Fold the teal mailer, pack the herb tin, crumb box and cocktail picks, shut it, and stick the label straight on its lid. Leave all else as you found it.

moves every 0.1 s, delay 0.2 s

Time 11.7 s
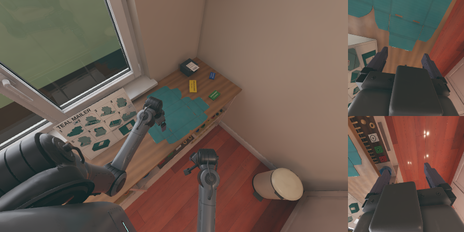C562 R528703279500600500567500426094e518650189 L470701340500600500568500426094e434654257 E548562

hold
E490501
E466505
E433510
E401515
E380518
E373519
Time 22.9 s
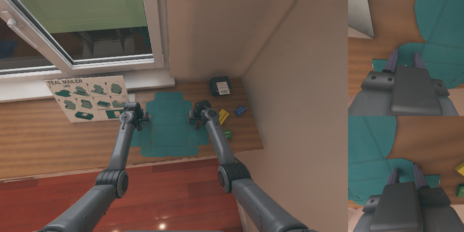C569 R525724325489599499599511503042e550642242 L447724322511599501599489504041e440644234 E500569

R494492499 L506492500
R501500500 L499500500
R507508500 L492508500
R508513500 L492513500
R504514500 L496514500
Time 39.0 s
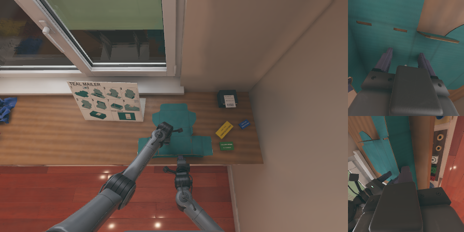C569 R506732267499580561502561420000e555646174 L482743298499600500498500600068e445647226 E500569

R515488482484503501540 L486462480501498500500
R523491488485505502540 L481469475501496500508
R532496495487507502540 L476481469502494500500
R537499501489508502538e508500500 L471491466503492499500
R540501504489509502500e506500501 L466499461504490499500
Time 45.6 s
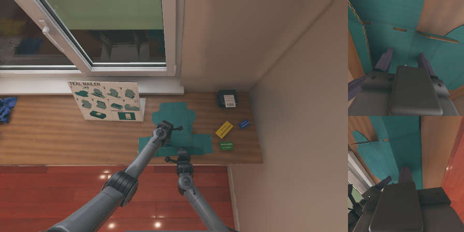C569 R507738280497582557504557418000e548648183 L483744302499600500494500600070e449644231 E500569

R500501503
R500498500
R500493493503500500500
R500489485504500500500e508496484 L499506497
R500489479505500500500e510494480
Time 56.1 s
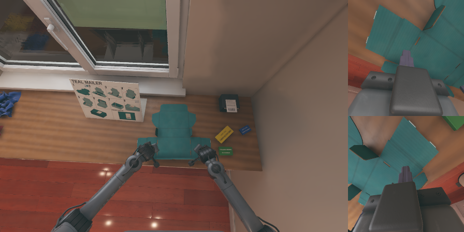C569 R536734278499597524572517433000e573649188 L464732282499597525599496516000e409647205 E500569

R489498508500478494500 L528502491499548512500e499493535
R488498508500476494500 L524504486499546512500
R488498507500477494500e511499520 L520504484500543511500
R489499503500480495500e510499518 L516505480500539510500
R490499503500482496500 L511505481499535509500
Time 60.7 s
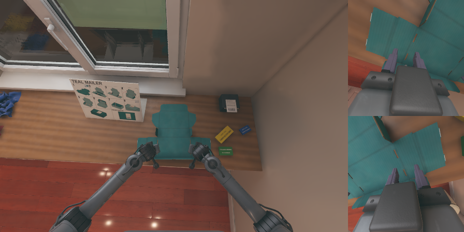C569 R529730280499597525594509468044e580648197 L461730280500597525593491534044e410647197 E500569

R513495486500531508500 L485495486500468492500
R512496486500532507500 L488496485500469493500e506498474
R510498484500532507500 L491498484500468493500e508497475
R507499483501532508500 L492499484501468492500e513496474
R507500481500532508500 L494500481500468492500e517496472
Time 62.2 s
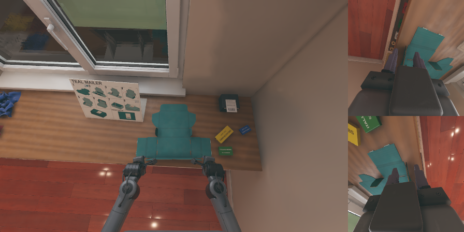C569 R541728261499597524486524404044e557642165 L449728259499597525483476595044e430643164 E500569

hold
hold
R500504501 L500504501
R500509502 L500509503
R500515505 L500515506
R500520507 L500520506
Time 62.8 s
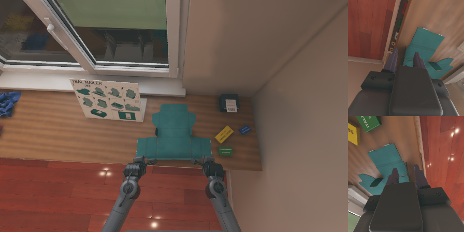C569 R541729261500597524486524404044e556643166 L449729260499597525483476595044e431643165 E500569

R500517506 L500517506
R500511504501500500460 L500511503500500499460
R500506500500500500460 L500505501500500499460
R500502499500500500460 L500502500500500500460
R500500500500500500460 L500500500500500500461
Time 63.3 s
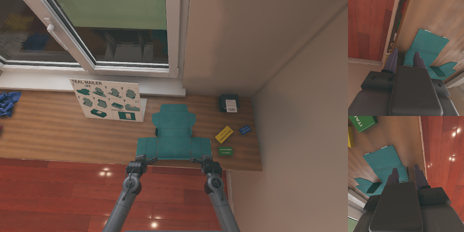C569 R541737264500597525486525404044e554645170 L449737262500597525483476595044e433645169 E500569

Le495500500
L500500500
R500499501 L500500502500501501500
R501499503500497499500 L500499505500508503500
R501499504500493498500 L499497510500517505500
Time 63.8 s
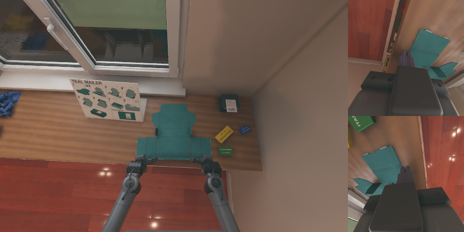C569 R541737264500597525486524404002e554645170 L449737262500597525483476595002e432645169 E500569

R500498507500488497500 L500496516500526507500
R500497509500484496500 L503495521500534509500
R500497512500481495500e521504512 L507494523500539510500
R498497513500478495500e523504514 L511494522500541511500
R497496514500477494500 L516494521500543511500
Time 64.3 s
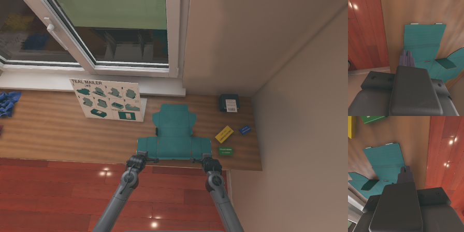C569 R541736267500597525507525403002e561646174 L450735270500597525530477592002e420647180 E500569

R495496514500476494500 L520495519500545511500
R494496514500476494500 L524496516500547511500e483498541
R493497513500476494500 L527497511500547512500
R491497512500475494500 L528498506500547512500
R490497511500474493500 L530500501499548512500
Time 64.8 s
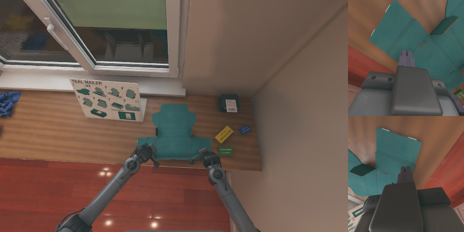C569 R539735275500597525552521417002e572648184 L460733281499597525594492534002e409647202 E500569

R488497511500474493500 L529501495499548512500
R488497510500474494500 L527502491499547512500
R488498508500476494500 L524503486499545511500
R488499506500478495500 L521504483499543511500
R488499504500480495500 L516505482500539510500
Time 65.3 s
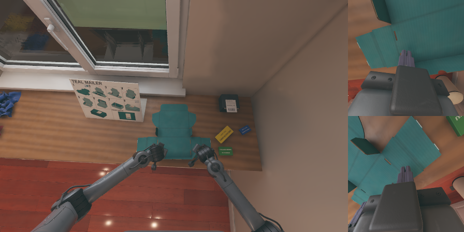C569 R532733281500597525587512453002e578649196 L476733279499597525583515446002e408644220 E500569

R489499503500482495500 L511505482500535509500e501493523
R491499502500485496500 L507504485499527507500
R492499502500487497500 L504503490499519505500
R493500501500488497500e504499511 L502501494499510503500
R493500501500489498500e504499511 L501500498500502501500
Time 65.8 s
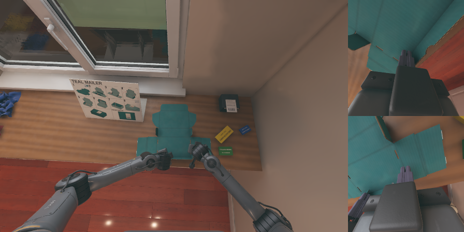C569 R527733283500597525599504486002e581648203 L483735271500597525530524408002e408641231 E500569

R493500501500489498500 L498498506500488497500
R492500500500488497500 L494496515500473493500
R490500499500484496500 L488495520500461490500
R487500498500478494500 L483495521500455488500
R482501495500470492500 L478495518500452488500
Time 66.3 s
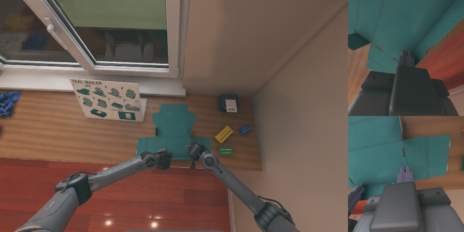C569 R522732283500597525600498509002e582647209 L481734274500597525552521417002e408643225 E500569

R479502491500463491500 L475496515500453489500e499506472
R479503487500459490500 L476498510500458490500e499504475
R480504484500457489500 L478499506500464491500
R484505482500459490500 L484500502500474494500
R489505482499463491500 L490500500500484497500
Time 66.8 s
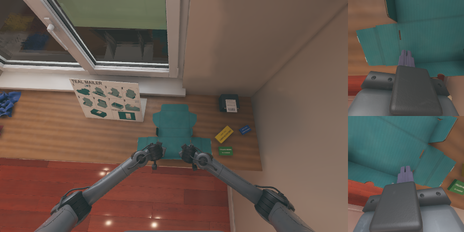C569 R512734278500597525571482568002e583645223 L469732282500597525599503487002e408646209 E500569

R494504485499471493500 L495500500500493499500
R497503489500480495500
R498501494500490497500
R499500498499499500500 L499500501500501500500
R502498506500513504500
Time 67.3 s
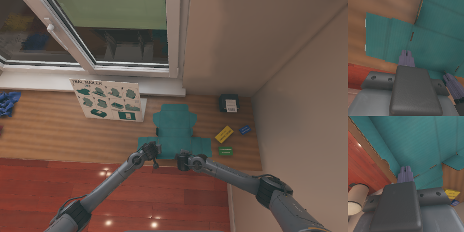C569 R507736270500597525523475594002e584643230 L465732282499597525600498509002e408647206 E500569

R507496514500527507500
R512495520500539510500
R517495522500546512500e499506476 L500500500
R522495519500548512500e500506474
R526496515500548512500
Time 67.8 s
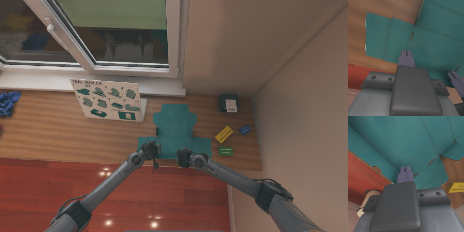C569 R511734277499597525564481575002e583645221 L465732282500597525600498509002e408647206 E500569

R527497509500547512500
R525499504500542510534 L500500500500500500534
R516500502500526506500
R507500501500511502500
hold
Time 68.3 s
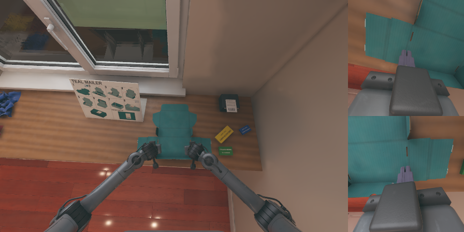C569 R524732283499597525600501500002e581648206 L465732282500597524600498509002e409647206 E500569

R500499500500500500500
hold
R500500500
hold
hold
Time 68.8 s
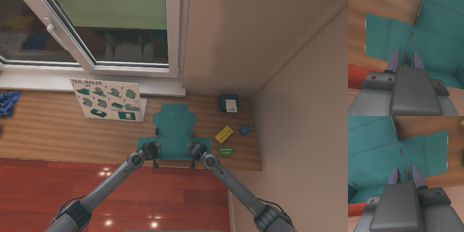C569 R525732283500597525600502495036e581648205 L465732282500597525600498509036e408647206 E500569

hold
R500501505 L500500505
R500501513499500500500 L500501513499500500500
R500503524496499501500 L501503524496501500500
R501506531492499501497 L501506531492502499497
R501510533486498502500 L501509533486503498500
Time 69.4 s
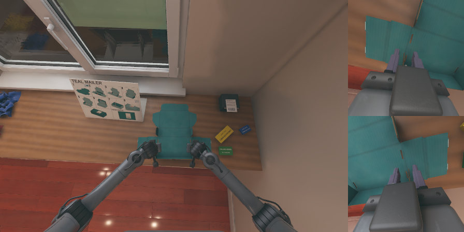C569 R525733287500597523600502495036e577649209 L465733286500597523600498508036e413648209 E500569

R500512531482497503500 L501512531482504498500
R499511526482497503500 L503512528482503497500
R499510523483497502500 L503511523483503497500
R499509518486497502500 L503509517486503498500e528475554
R499506513490498502500e484477544 L502506513489502499500e521474545
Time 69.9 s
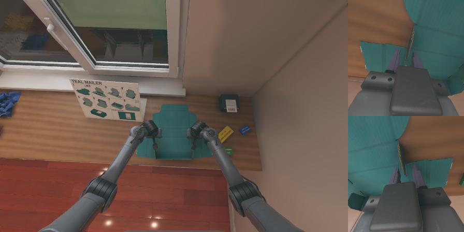C569 R525739303495600495600505499033e556645235 L465739303505600495600495504033e434644236 E500569

R501504505493499501500e490484527 L501504505493502500500e512480531
L499502500497501500500
hold
hold
hold
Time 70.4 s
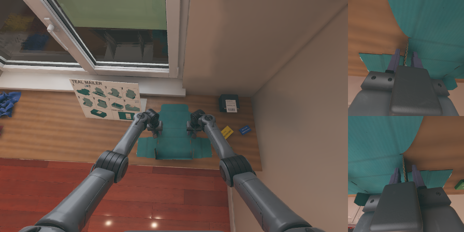C569 R524741308493598481600507501033e551638248 L466741307507598481600493501033e440636250 E500569

R500500501
R500500500500500500467 L500500501500500500467
R500500501 L500500502
R500500502 L500500503501500500500
R500499502503500500500 L499499502503500500500
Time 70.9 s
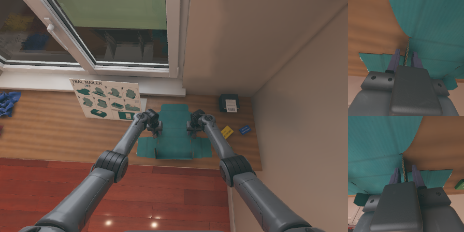C569 R524741308493598481600507501033e551638248 L466741308507598481600493501027e440635250 E500569

R500499500507500500500 L499498500506500500500
R500499496512500499500 L499498497513500500500
R501497496518501499500 L499498496519500500500
R502497494522500500500 L498497495522500500500
R502497495524500500500 L499497495524500500500
